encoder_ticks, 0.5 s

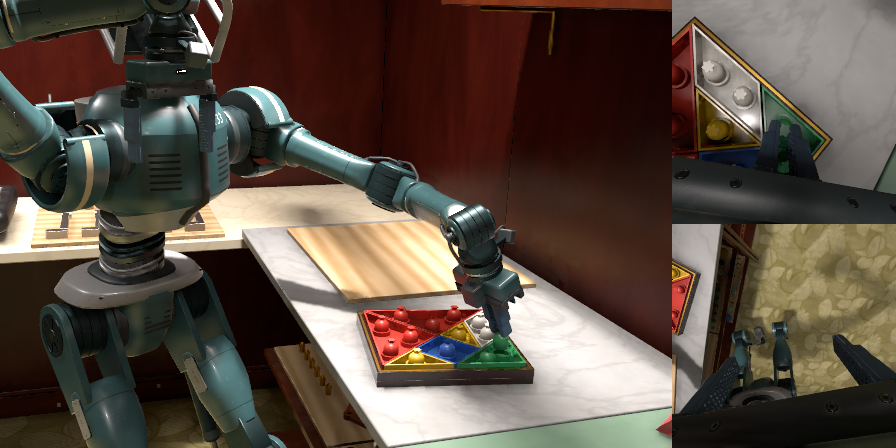R joints 153 46 -118 104 -46 100 -128, 355 -217 399, 0 0 -100, 0 -100 0, 110. L joints 73 19 -70 53 -135 99 106, 626 254 74, 10 41 -91, 97 -23 0, 11. Torso joints 366. Base. Camera 1242 -884 600, -63 73 -27, 75 66 3
3787,2567,700,3236,1528,3188,589,110,2881,2260,1254,2654,508,3174,3252,11,366,0,0,2048

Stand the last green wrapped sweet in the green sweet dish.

3787,2568,700,3236,1528,3188,589,110,2872,2260,1251,2644,505,3158,3249,0,366,0,0,2048
